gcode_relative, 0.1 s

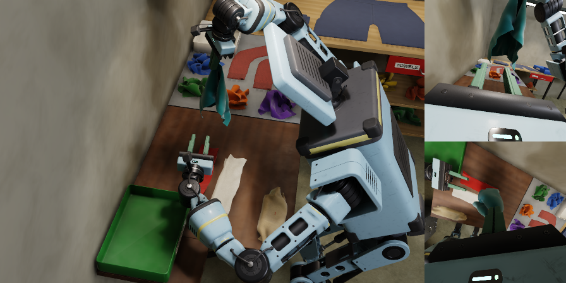R 509 -45 453, 21 -10 -97, 56 -80 20, 2. L 524 68 231, 5 -98 21, -100 -6 -2, 36. Base. Camera 260 1348 1387, 13 -74 -67, -98 -20 3

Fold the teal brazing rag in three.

T1 G91 G1 X-1.5 Y0.0 Z1.0 A0.1 B-0.3 C-3.0 S0.0
T2 G91 G1 X-1.9 Y-4.7 Z0.5 A-0.9 B-0.2 C0.6 S35.8
